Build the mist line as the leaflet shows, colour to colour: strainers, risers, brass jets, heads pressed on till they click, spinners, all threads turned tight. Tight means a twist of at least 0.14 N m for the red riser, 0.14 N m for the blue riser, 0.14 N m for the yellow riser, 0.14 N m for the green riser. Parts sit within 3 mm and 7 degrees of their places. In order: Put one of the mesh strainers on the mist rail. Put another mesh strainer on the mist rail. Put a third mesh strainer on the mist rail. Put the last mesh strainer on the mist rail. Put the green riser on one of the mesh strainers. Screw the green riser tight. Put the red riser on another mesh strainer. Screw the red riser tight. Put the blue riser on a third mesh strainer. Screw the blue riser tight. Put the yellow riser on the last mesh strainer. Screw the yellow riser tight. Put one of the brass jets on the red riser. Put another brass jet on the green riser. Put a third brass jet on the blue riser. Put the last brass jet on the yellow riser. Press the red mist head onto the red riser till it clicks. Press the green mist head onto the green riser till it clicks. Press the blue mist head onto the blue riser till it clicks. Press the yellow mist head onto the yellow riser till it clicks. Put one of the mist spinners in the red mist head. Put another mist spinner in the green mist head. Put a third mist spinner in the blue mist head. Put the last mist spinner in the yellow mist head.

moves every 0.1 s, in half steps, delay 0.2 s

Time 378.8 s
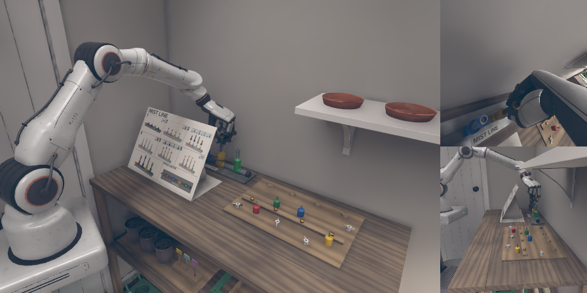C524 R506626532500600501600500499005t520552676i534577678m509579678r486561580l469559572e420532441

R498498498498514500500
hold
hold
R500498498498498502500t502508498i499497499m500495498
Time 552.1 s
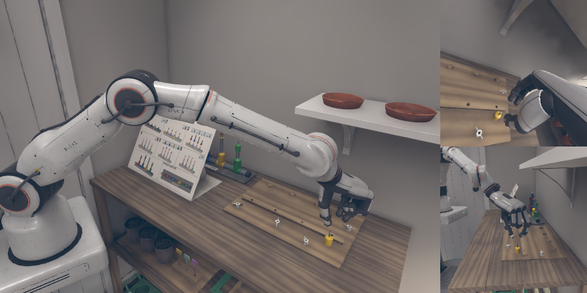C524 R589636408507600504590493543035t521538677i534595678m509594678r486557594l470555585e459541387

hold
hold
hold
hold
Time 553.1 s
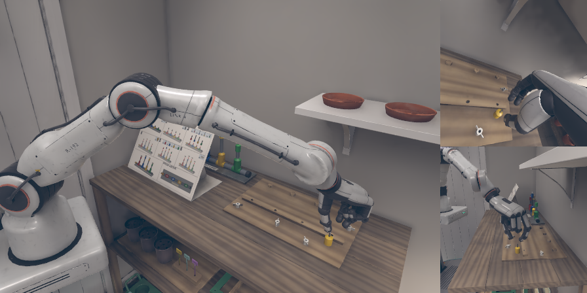C524 R589639408507600503590492542035t521538677i534595678m509594678r486557594l470555585e459542387

hold
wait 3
R495522503
R494546509
R493558513
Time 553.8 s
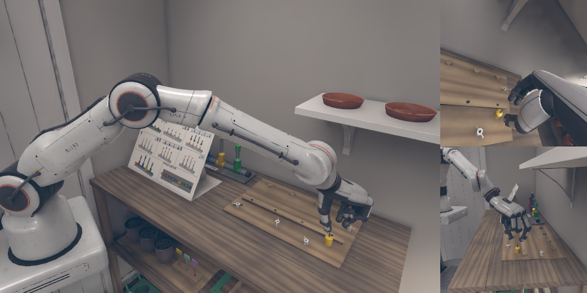C524 R590639408508600503590492542035t521538677i534595678m509594678r486557594l470555585e460542388

R494552511
R492540507
R495528503
R498512502
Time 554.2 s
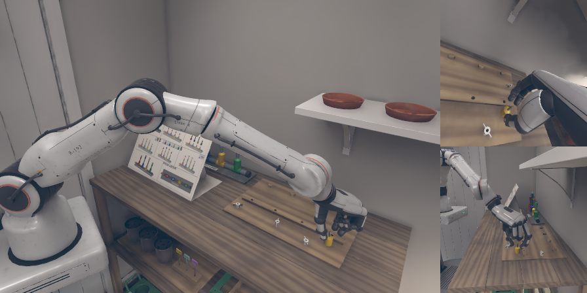C524 R589650410507600503590492542035t521538677i534595678m509594678r486557594l470555585e462545388

hold
hold
Rt500503500i500498500m500498500
Rt500505500i500496500m500496500
Rt500505500i500496500m500495500
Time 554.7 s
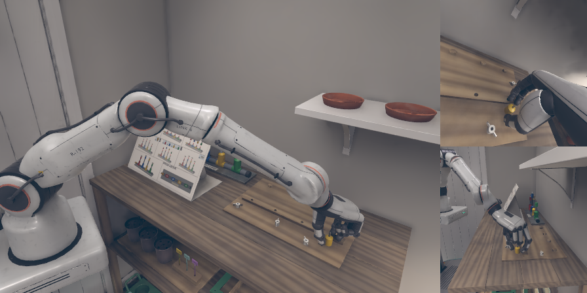C524 R588654410507600503590492542035t521538677i534595678m509594678r486557594l470555585e463547389

Rt500504500i500496500m500495500
Rt500504500i500496500m500495500
Rt500504500i500495500m500495500
Rt500504500i500495500m500495500
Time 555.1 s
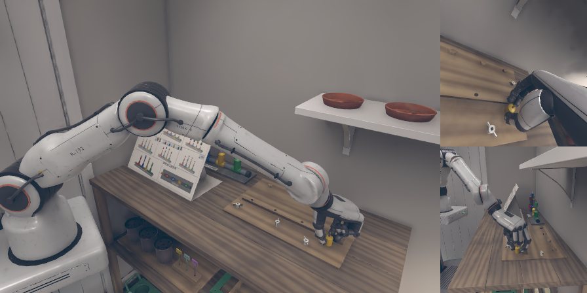C524 R588654410507600503590492542025t522544677i534590678m509589678r486557594l470555585e463547389

Rt500501500i500495500m500499500
Ri500499500
Rt500508498i499498499m500497499r500500498l500500499
Rt501515496i499495498m500493497r500500496l501500496
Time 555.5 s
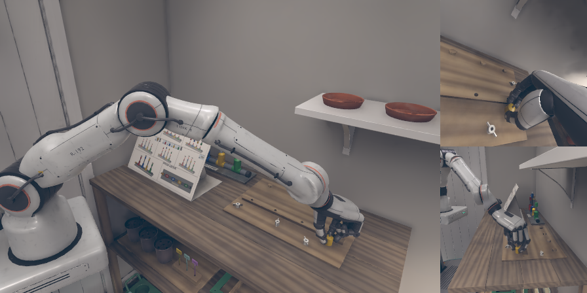C524 R588654410507600503590492542018t522546677i534584678m509585678r486557594l470555585e463547389

Rr500500496
R498494502i499493498m500493497r500500496l501501496
R495476503t501513496r500500496l501501496
R492454509m499493497r500500496
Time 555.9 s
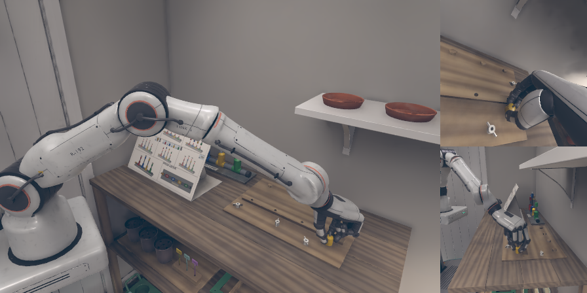C524 R588654410507600503590492542015t522548676i534584678m509584678r486557590l470556581e463547389

R478440528500498498500t501515496m499492497r500501496l500501497
R462440551t501516495i498492497r500501496l500501497
R451446567500498500500t502517495m500491497r499501496l500501497
R445450576500498502500t502518494i498491497m500491496r499501496l500501497
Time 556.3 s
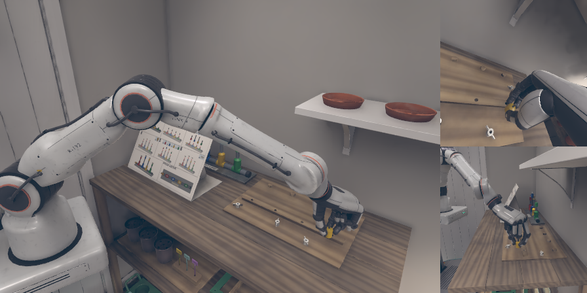C524 R585645415508600504590491543014t522549676i534584678m509584678r486557585l470557576e457539391

R444456578500496502500
R444456582r500502498l500501498
R442462580500498502500
R442462580500496502500
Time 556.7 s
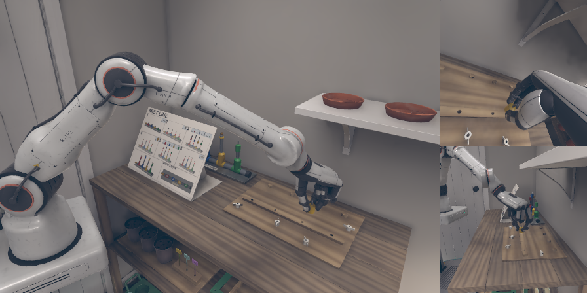C524 R574635431508600504589491544014t522549676i533584678m509583678r486558581l469559573e447529397

R442464582r499502499
R442464582
R442466582500496502500
R442466582
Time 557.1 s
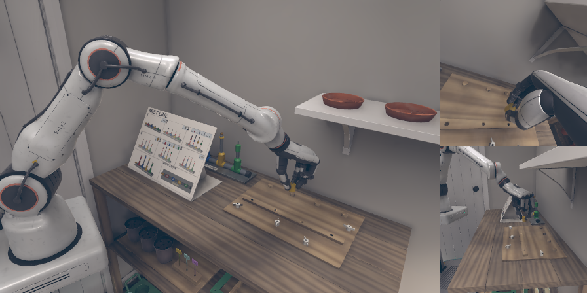C524 R563628447508600504588491546014t522549676i533584678m509583678r486560580l469559572e439524401

R441468584
R442468582502496500500
R442468582
R444468580
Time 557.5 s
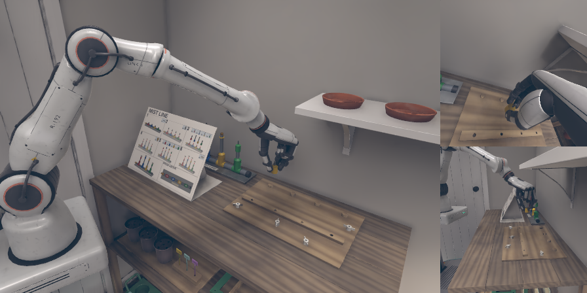C524 R549620468508600503587491548014t522549676i533584678m509583678r485561579l469559572e429518407

R442470582500496502500
R441468584
R442468582
R442470580502496500500
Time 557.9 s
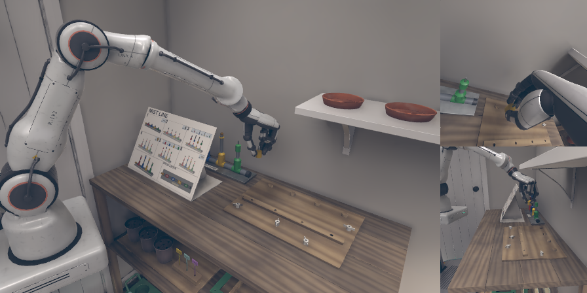C524 R539614484508600504586491550014t522549676i533584678m509583678r485561579l469559572e424517410

R441470584
R442472580
R442472582500496500500
R442472582
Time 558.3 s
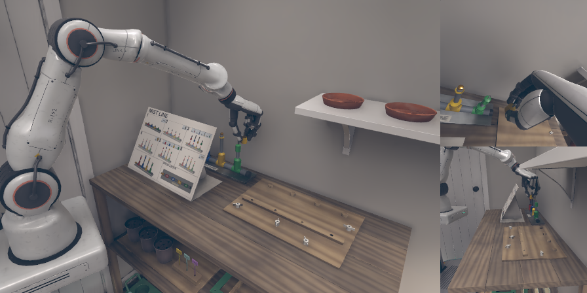C524 R526608502508600504585491551014t522549676i533584678m509583678r485561579l469559572e419516414

R442476580502496502500
R445482576
R462500553
R478514528
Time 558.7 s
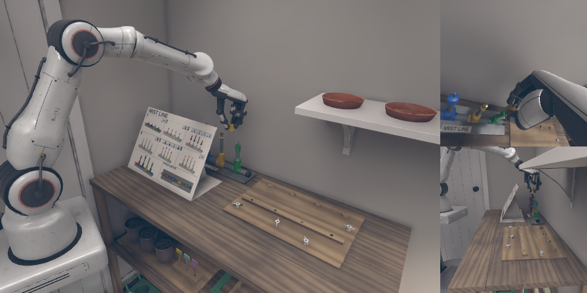C524 R512602523507600504584492553014t522549676i533584678m509583678r485561579l469559572e416518422

R492514509502498500500
hold
hold
hold
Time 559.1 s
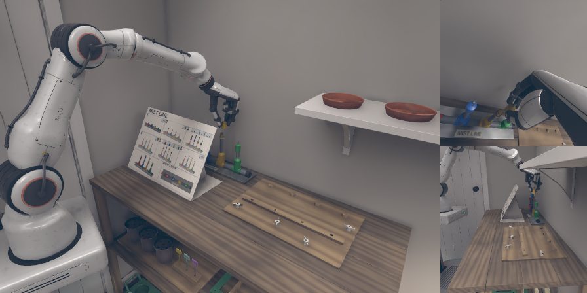C524 R508604529507600504584492554014t522549676i533584678m509583678r485561579l469559572e416519424

hold
hold
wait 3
R501498494
hold
